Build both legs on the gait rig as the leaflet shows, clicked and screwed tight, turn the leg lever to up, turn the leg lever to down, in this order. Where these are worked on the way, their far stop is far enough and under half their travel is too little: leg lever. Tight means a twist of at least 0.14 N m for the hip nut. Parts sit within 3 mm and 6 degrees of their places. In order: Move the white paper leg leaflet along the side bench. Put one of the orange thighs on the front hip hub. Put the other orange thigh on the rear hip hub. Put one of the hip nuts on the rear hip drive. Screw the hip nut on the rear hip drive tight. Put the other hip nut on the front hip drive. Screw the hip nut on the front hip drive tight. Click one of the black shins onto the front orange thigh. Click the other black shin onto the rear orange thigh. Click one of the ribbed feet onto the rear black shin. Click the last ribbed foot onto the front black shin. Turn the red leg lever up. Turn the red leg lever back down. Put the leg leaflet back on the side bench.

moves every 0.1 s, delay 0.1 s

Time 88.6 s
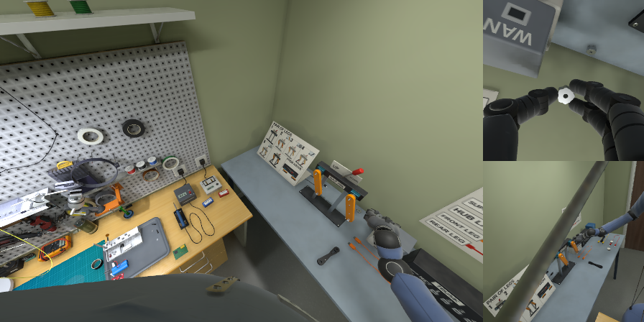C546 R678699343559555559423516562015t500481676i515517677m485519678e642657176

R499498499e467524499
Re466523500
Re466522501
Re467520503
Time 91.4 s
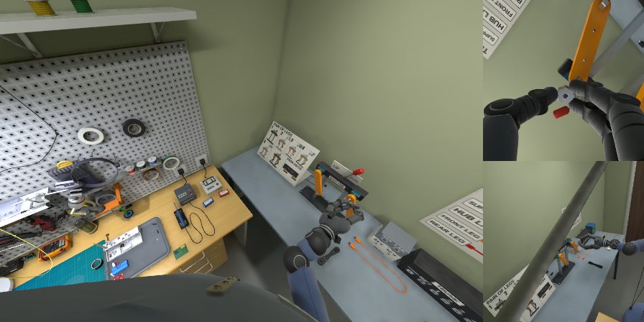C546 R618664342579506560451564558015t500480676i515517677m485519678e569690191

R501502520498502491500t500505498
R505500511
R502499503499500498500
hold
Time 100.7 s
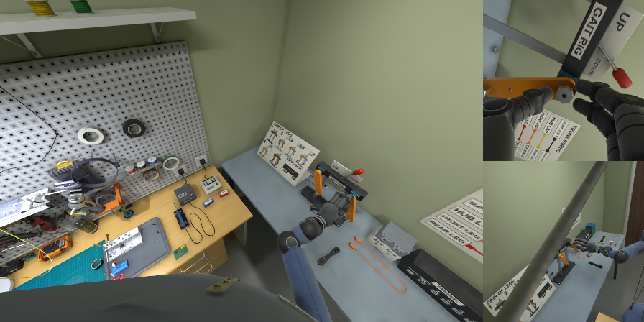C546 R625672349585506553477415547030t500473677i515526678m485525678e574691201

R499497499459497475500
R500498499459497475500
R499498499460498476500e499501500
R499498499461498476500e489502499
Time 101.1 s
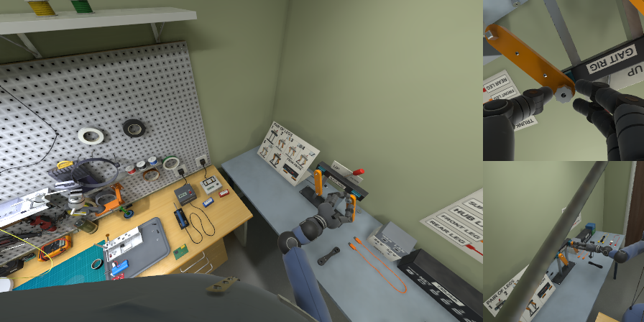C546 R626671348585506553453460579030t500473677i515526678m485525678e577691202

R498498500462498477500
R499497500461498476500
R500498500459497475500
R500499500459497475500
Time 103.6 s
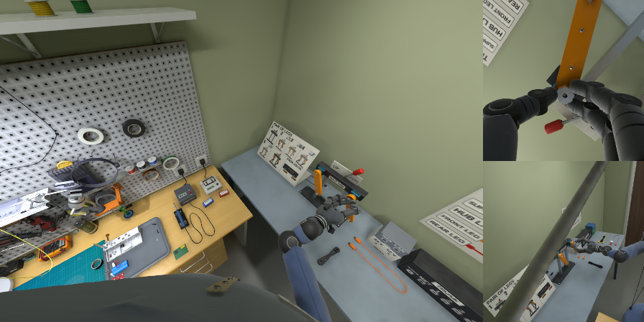C546 R626671349585506553453552571015t500480676i515518677m485517676e575691202

R497499499542502525500i500490497m500491497
R497499500543503525500t500516493i500492497m500493497
R497499500543503526500t500515494m500494498e488501498
R497499500543502525500t500514495i500493498
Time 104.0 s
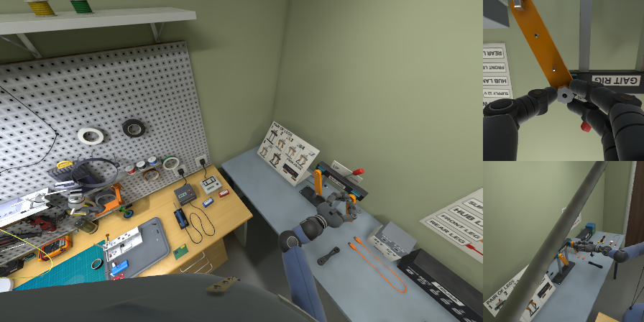C546 R626671349585506552449484585014t500480676i515517676m485516676e569691201

R497499500543502525500i500494498m500495498
R497498500543503526500t500514495
R497498500542503526500t500513495i500495499
R497498500543503526500m500495498e486500499
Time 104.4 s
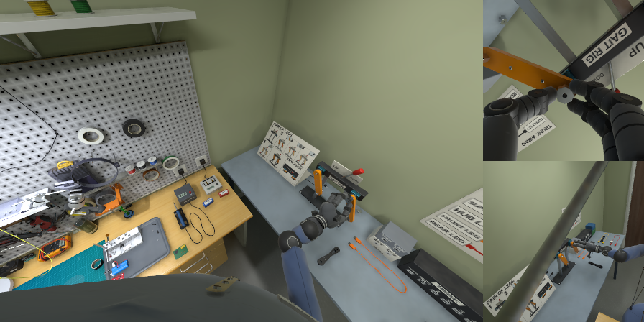C546 R626671349585506552470423557015t500480677i515517676m485517677e563691200

R497498500544503525500t500512495i500496499m500496499
R497498500544503526500
R497497500544502526500i500496499
R497497500545502526500t500511496
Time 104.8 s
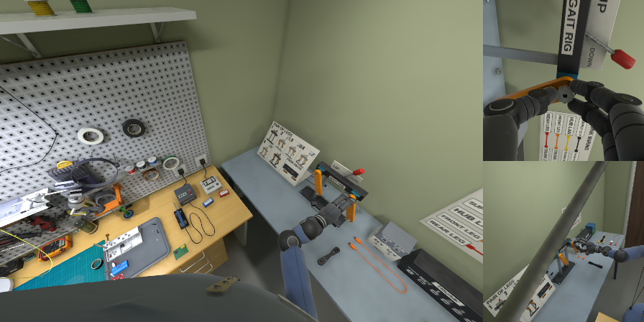C546 R626672349585507553512401493015t500480676i515518677m485517677e554691199

R498497500545503526500e484499500
R498497500542503525500e495500501
R498497499540502524500e499500500
R498497499539502523500e503500500
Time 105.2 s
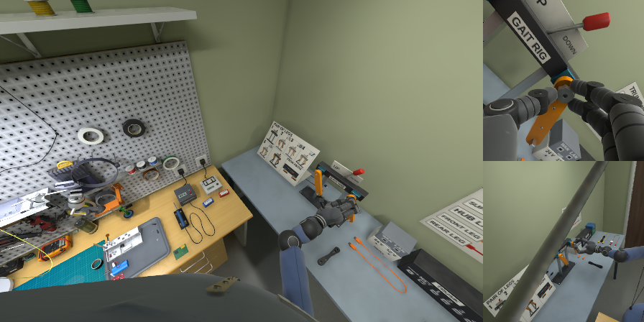C546 R626671349585506553540427444015t500480676i515518677m485517677e551691199

R498497499539503523500e499500501
R499497499538503522500t500510496i500496499m500496498e503500501
R498497499538503523500e500500500
R499497498538502523500t500509496e503500500
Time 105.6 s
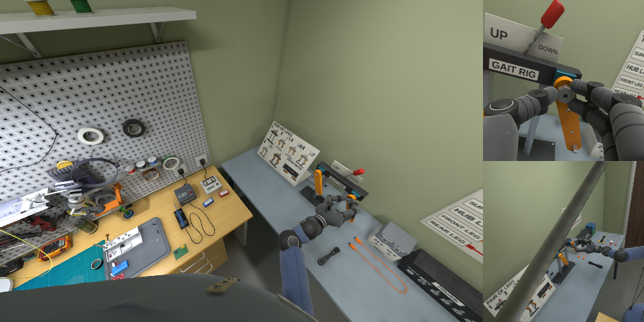C546 R626671349585506553553492416015t500481676i515519677m485518677e551691199

R499497498539503523500m500495498e499500500
R499498498539503523500e498500500
R499498498539503523500t500511496i500494498m500494498e499500500
R499498498539503523500t500512495i500493497m500493497e500501500
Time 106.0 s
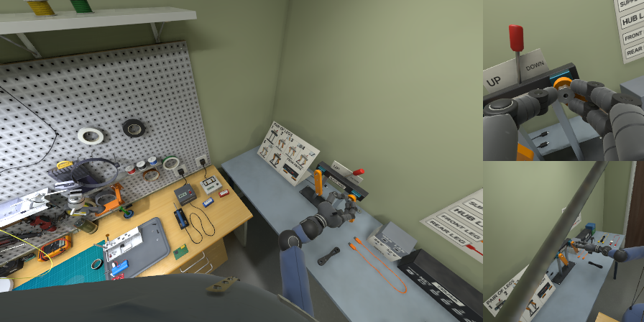C546 R626671349584506553542555427015t500481676i515519677m485518677e551691199

R499499498538503523500t500513495i500492497m500492497e501500500
R499499498538502523500e501500499
R499499498538502523500m500492497e502500499
R498499498526502516500
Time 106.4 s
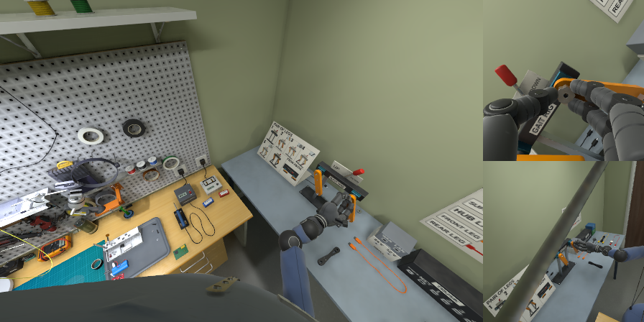C546 R626670349584506553517591463015t500481676i515519677m485518677e551691199

hold
hold
R498500499500500500500
hold
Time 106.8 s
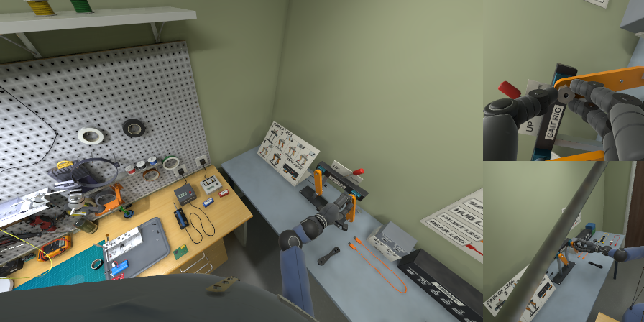C546 R626670349584506553507597478014t500481676i515519677m485518677e550691199

hold
R497499498t500511496i500493498m500493498
R497499497496500498500t500505498i500497499m500497499
R497499497482499489500t500499500i500501500m500501500e509500499
R497499498466498479500t500498500i500502500m500502500
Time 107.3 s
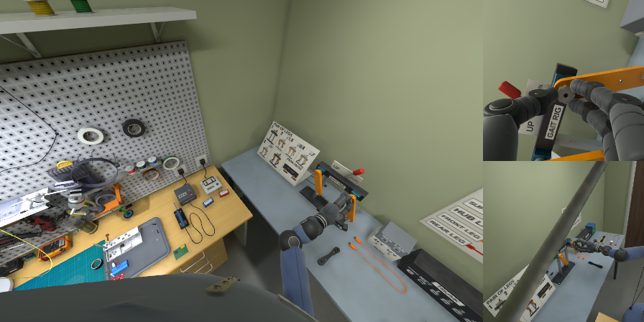C546 R626670349584506553509596474015t500481676i515519678m485518677e551691198

R497499499457498474500t500497500i500503500m500503500
R498499499455498473500t500496500i500504500m500504500e518501502
R498499500456497474500i500503500
R499499500457497474500
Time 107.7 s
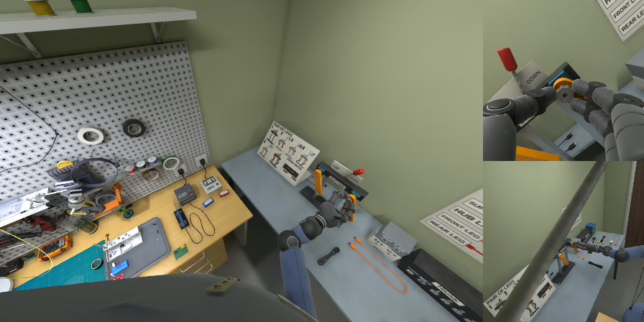C546 R625670349585506553541555428023t500476676i515523678m485522677e559691199

R499499500458498475500t500498500i500501500e517501503
R498499500458498475500i500501500m500502500
R499499500458497475500t500498500i500502500
R499500499458497475500
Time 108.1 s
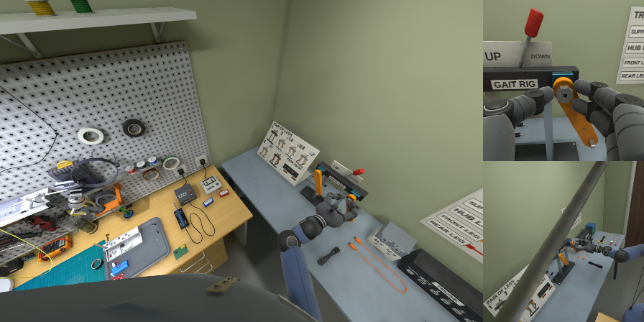C546 R625671349585506553553487416027t500474676i515524678m485524677e565691200

R499499499459497475500e516500502
R499499499458498475500
R499499499458498475500e516499503
R498499499458497475500
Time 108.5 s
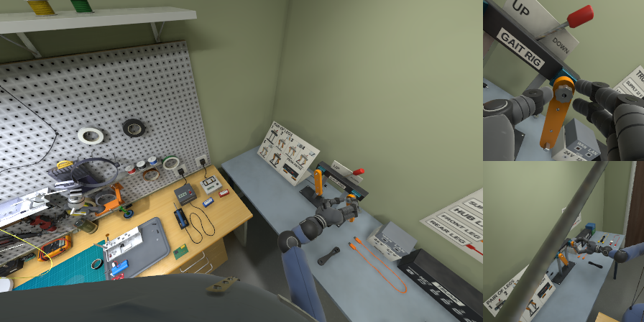C546 R625671349585506553539426446029t500473676i515526678m485525677e570691201

R500499499458497474500
R499499499458497475500
R499498499458498475500e514500504
R499498499458498475500
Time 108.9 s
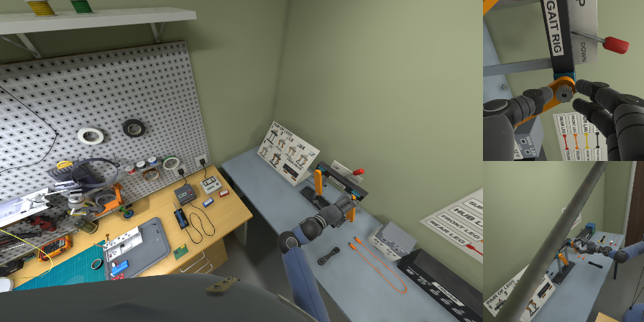C546 R625671349585506553506400502029t500473676i515526678m485525677e576691202

R499498499459498475500e494501499
R499499499459498475500e488501497
R498498499459497475500
R499498499459497475500
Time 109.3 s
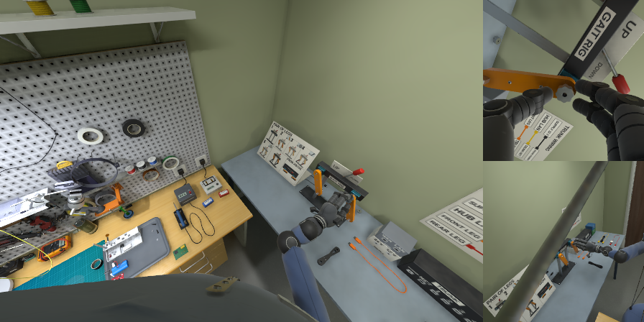C546 R625671348585506553475417550030t500473676i515526678m485525677e574691201

R500498499460498476500
R499498499461498477500e496500500
R499498499460498476500e490501498
R498498499459497475500
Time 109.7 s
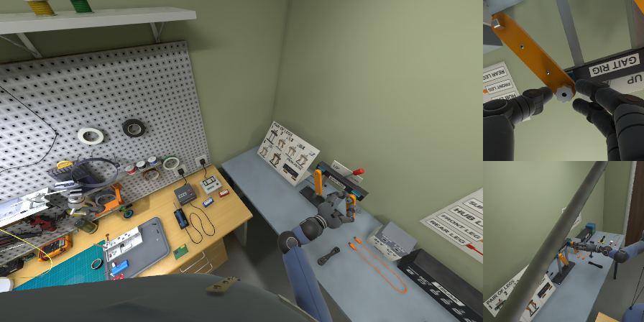C546 R626671348585506553451472582030t500473676i515526678m485525677e576691202

R499497500459497475500
R500498500459497475500
R500498501459498475500
R499498501460498476500e496500501
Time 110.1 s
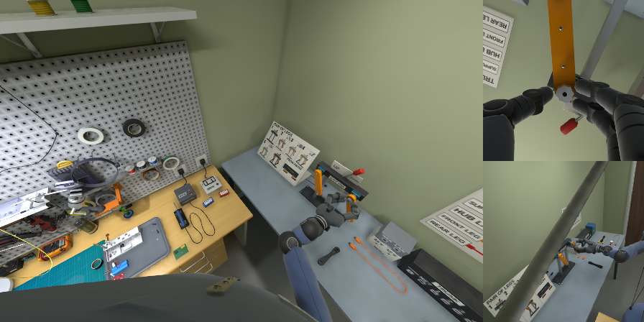C546 R626670348584506553449540576030t500473676i515526678m485525677e578691202

R498498500463498478500e489501498
R498498499476498485500
R499498499491499494500
hold
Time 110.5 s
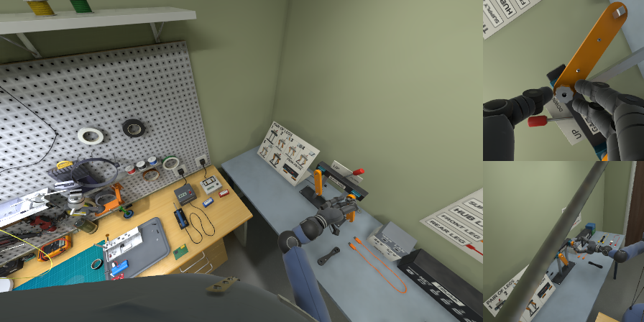C546 R626670349584506553468585542030t500473676i515526678m485525677e576691201

hold
Rt500502500i500497500m500498500
Rt500504500i500496500m500497500
R498498499i500496500
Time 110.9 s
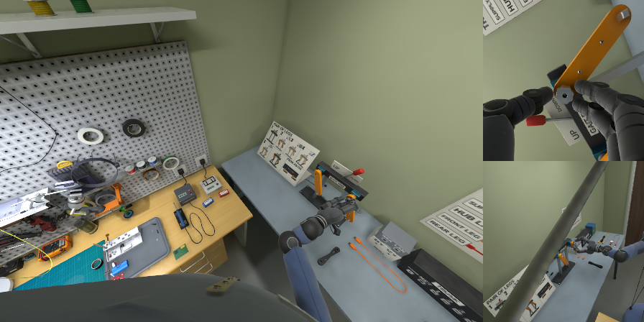C546 R626670349584506553467585542026t500475676i515524678m485524677e576691201

Rt500504500i500496500m500497500
Rt500504500i500496500m500497500
Rm500497500
Rm500499500
Rt500513495i500489496m500491497
R499499500502500501500t500523490i500482493m500484494
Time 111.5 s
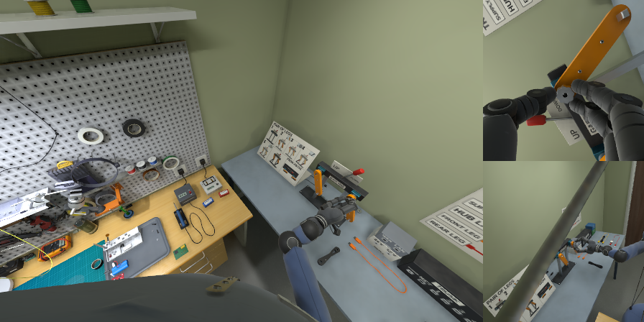C546 R626670349584506553467585542019t500478677i515520678m485520677e576691201

R499499500515501509500t500522490m500485494
R498499499531502518500t500519492i500485495m500487496
R498499499540503524500t500517493i500487496m500489497
R498499499542503526500t500516494i500488496m500490497
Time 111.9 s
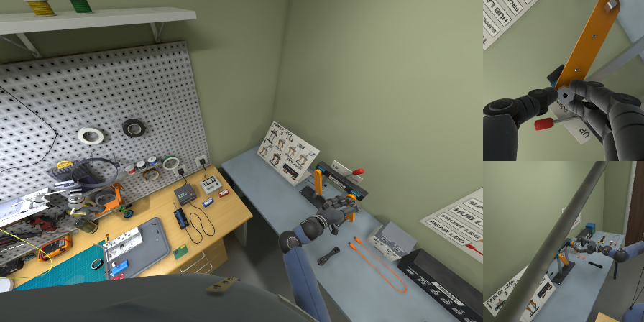C546 R626670349585506553456562564015t500481676i515518677m485518677e572691201

R498499499542503526500t500515494i500489496m500491497
R498499500542503525500t500515494i500491496m500492497
R498499500542503525500t500513495i500492497m500494498e488500498
R498498500543503525500t500512495i500493498m500495498
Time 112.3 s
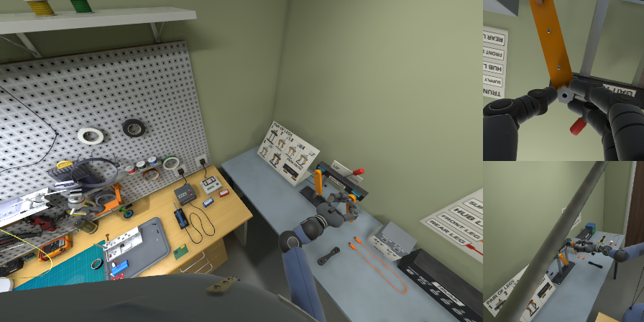C546 R626671349585507553447496585015t500480676i515517677m485517677e565691200

R498498500542503525500
R498498500542503525500i500494498
R498498499542503525500e487500498
R498498499543503526500t500515494i500494498
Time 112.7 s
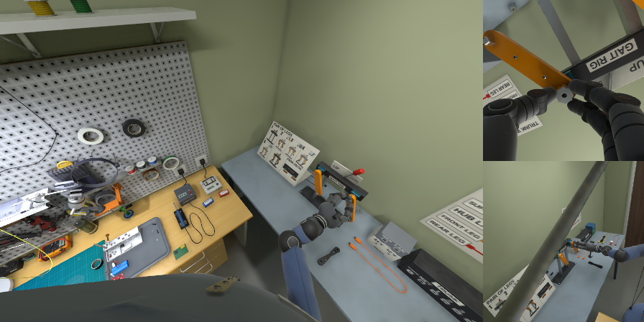C546 R626671349585507553462439569016t500479676i515517677m485517677e560691199

R498498500542503525500
R498498500542503525500
R498498500542503525500
R498497499541502525500e488499498
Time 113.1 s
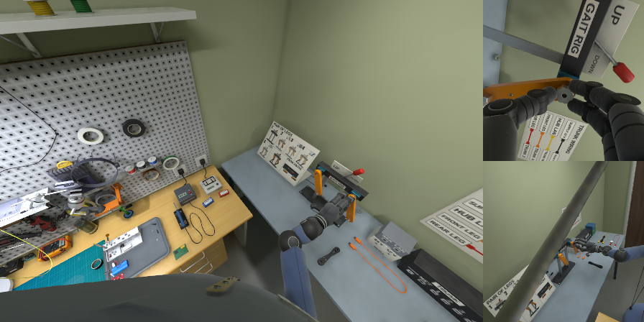C546 R626671349585507553496402519015t500479676i515517677m485517677e553691199

R498497499540502524500e498500498
R498498499539503523500e501500499
R498497499539503523500e503500500
R498497499539503523500t500516494i500493498m500493498e500500500
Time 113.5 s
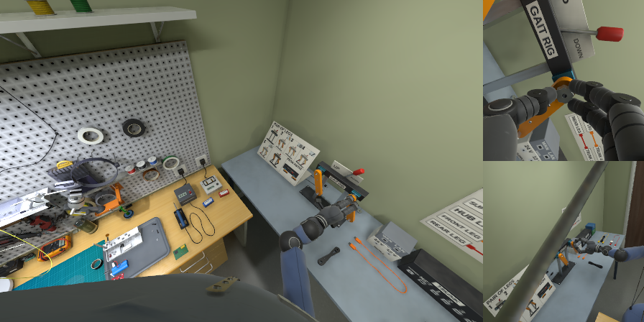C546 R626671349584507554531412463015t500479676i515517677m485517677e551691198

R498497499538503523500e498500500
R498497499538503523500e500500500
R499497499539503523500t500514494i500493498e500500500
R499497499539503523500t500513495i500494498m500493497e502500500
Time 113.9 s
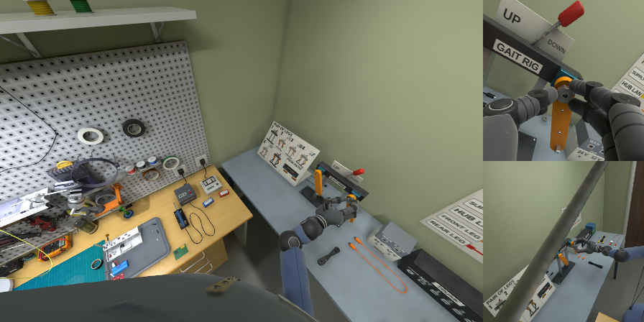C546 R626671349584507554553467422015t500480676i515517677m485518677e550691198

R499497498538503523500t500511495e501500500
R499498498539503523500t500511496i500494498e503500500
R499498498539503523500m500493498e500500500
R499498498539503523500e502501500
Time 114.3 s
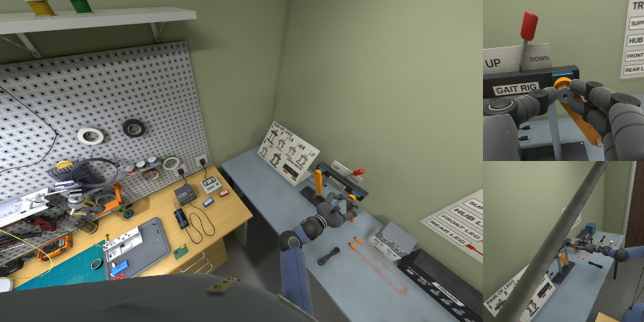C546 R626671349584506554551523417015t500481676i515517677m485519677e551691198

R499498498538502523500e500501500
R499498498538502524500e502500500
R499499498538503523500e499500500
R499499498538503523500e501500501
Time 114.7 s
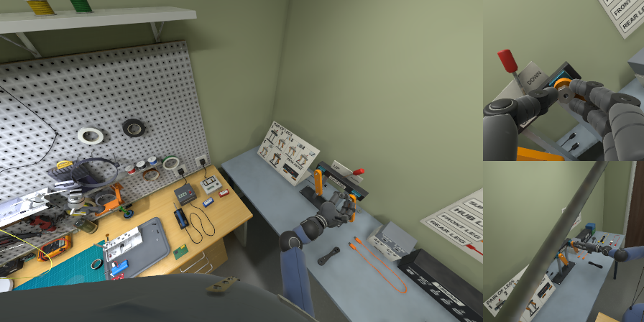C546 R626670349584506554526583450015t500481676i515518678m485519678e551691198

R499499498527502517500t500509497i500494498
R499499499512501507500t500508497m500494498
Ri500495498
Rt500505498i500497499m500497499
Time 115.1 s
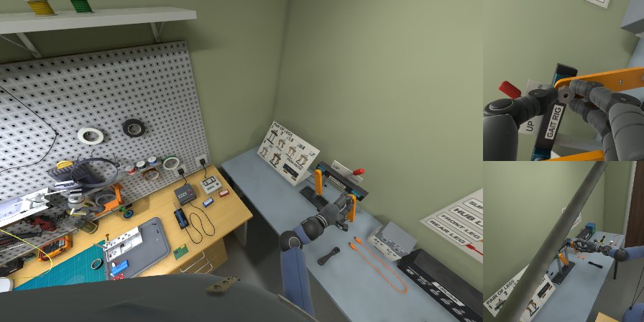C546 R626670349584505553508597478015t500481676i515518678m485519678e550691198

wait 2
Rt500506498m500496499
R498500499
hold
Rt500507497i500496498m500495498
Rt500509497i500495498
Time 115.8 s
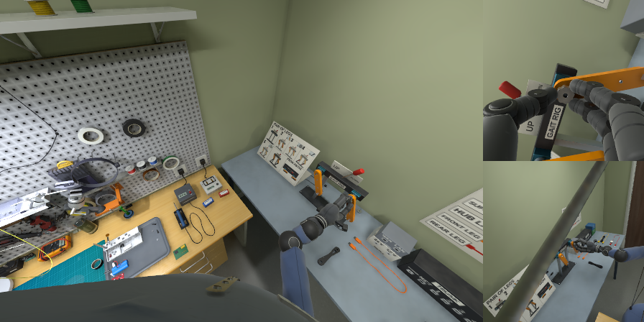C546 R626670349584505553508597478016t500480676i515518678m485518677e550691198

Rm500495498
Rt500506498i500497499m500497499
R498499498t500501500i500499500m500499500
R497499498495500497500t500499500i500501500m500501500
R497499499479499488500t500498500i500503500m500503500e511500499
R498499500464497479500t500497499i500504500m500504500
R499499500457497474500t500496499i500506500m500505500
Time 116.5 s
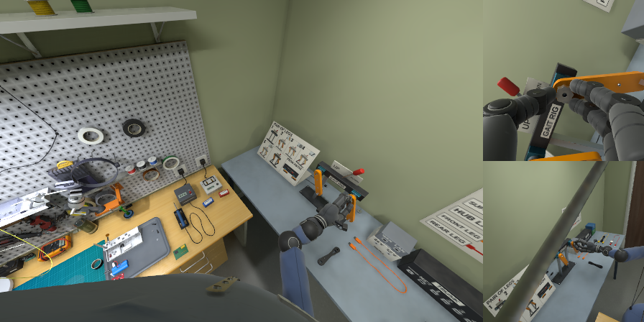C546 R626671349584506553519590460020t500478677i515520678m485520677e554691198

R499499500456497473500t500496500i500505500m500504500e519502501
R498499500457497473500t500497500
R498498500458497474500
R499498500458498475500e517500503
